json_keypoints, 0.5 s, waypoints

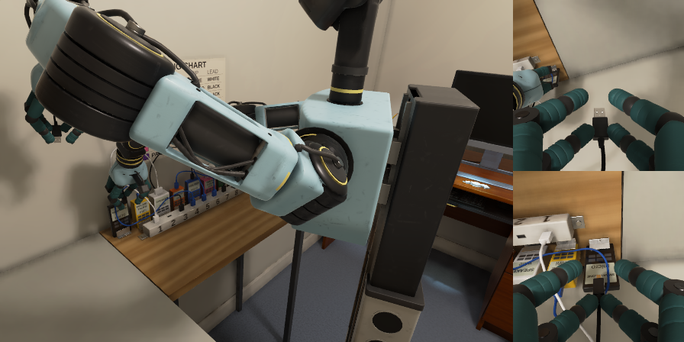R 562 66 150, 34 -16 -93, 45 89 1, 27, tips 19 -22 131, 19 22 131, -19 9 131, -19 -8 131. L 552 221 379, 33 -2 -94, 56 81 17, 17, tips 19 16 131, 19 -17 131, -19 -11 130, -19 16 131. Base. Camera 10 636 579, 29 -86 -42, -94 -34 5
{"right": {"points": [520.9, 85.4, 260.8, 551.0, 45.2, 149.3, 572.3, 87.5, 149.8], "thumb": [18.6, -21.7, 130.8], "index": [18.6, 21.8, 131.1], "middle": [-18.6, 8.7, 131.1], "ring": [-18.6, -7.8, 131.0]}, "left": {"points": [512.5, 223.9, 491.8, 562.4, 235.9, 381.8, 541.8, 206.0, 375.4], "thumb": [18.6, 16.3, 131.2], "index": [18.6, -16.8, 131.2], "middle": [-18.6, -11.3, 129.6], "ring": [-18.6, 16.3, 130.9]}, "base": [0.0, 0.0, 0.000]}

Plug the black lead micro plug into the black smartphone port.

{"right": {"points": [561.5, 71.1, 259.4, 592.9, 31.3, 148.0, 614.0, 73.8, 148.9], "index": [18.6, 21.7, 131.2], "middle": [-18.6, -7.0, 123.1], "ring": [-18.6, 8.2, 123.0]}, "left": {"points": [522.9, 269.9, 466.6, 574.6, 270.1, 356.7, 561.1, 235.6, 356.6], "thumb": [18.7, 16.0, 131.2], "index": [18.6, -16.8, 131.6], "middle": [-15.6, -1.4, 125.6], "ring": [-23.6, 7.1, 127.8]}}
